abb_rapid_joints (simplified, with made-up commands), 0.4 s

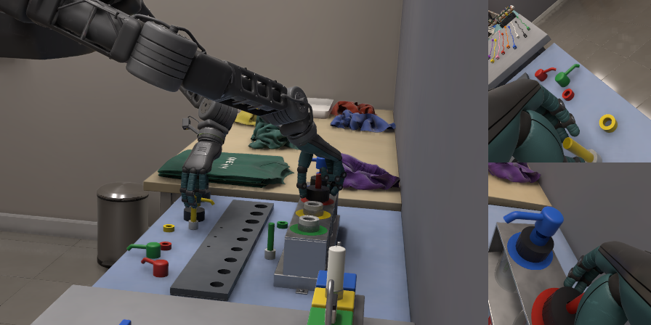R joints 69 11 -98 69 54 -39 34, 596 75 128, 0 0 -100, 76 64 0, 59, tips 15 10 124, 24 84 126, 6 84 126, -10 41 66. L joints 22 51 -63 115 71 -53 -52, 309 104 70, 0 0 -100, 13 99 0, 25, tips 15 -27 124, 24 -67 126, 6 -67 125, -10 -40 66. Torso joints 462. Base. Camera 712 -1510 559, -17 96 -23, 98 19 4
T_ROB_R: MoveAbsJ [69.3,11.3,-97.6,69.2,53.6,-39.3,33.8], v10, fine, tool0;
T_ROB_R: g_MoveTo 59.3;
T_ROB_R: Set_thumb [14.9,9.7,124.4];
T_ROB_R: Set_index [23.8,83.7,125.5];
T_ROB_R: Set_middle [6.0,84.2,125.6];
T_ROB_R: Set_ring [-10.3,40.6,66.0];
T_ROB_L: MoveAbsJ [22.2,51.4,-63.1,114.8,71.2,-52.5,-51.9], v10, fine, tool0;
T_ROB_L: g_MoveTo 25.3;
T_ROB_L: Set_thumb [15.0,-26.6,124.4];
T_ROB_L: Set_index [23.5,-66.6,125.8];
T_ROB_L: Set_middle [6.4,-67.1,125.2];
T_ROB_L: Set_ring [-9.9,-40.1,66.0];
Set_torso [462.2];
Set_base [0.0,0.0,0.0];

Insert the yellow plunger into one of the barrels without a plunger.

T_ROB_R: MoveAbsJ [67.8,9.6,-92.8,58.7,88.6,-38.2,-23.5], v150, fine, tool0;
T_ROB_R: g_MoveTo 58.8;
T_ROB_R: Set_thumb [15.1,9.6,124.4];
T_ROB_R: Set_index [23.7,84.0,125.5];
T_ROB_R: Set_middle [6.0,84.0,125.5];
T_ROB_R: Set_ring [-10.4,40.6,66.1];
T_ROB_L: g_MoveTo 25.5;
T_ROB_L: Set_thumb [15.2,-26.9,124.6];
T_ROB_L: Set_index [23.6,-66.8,125.9];
T_ROB_L: Set_middle [6.3,-67.2,125.6];
T_ROB_L: Set_ring [-9.6,-40.1,66.3];
Set_base [0.0,-0.1,0.0];
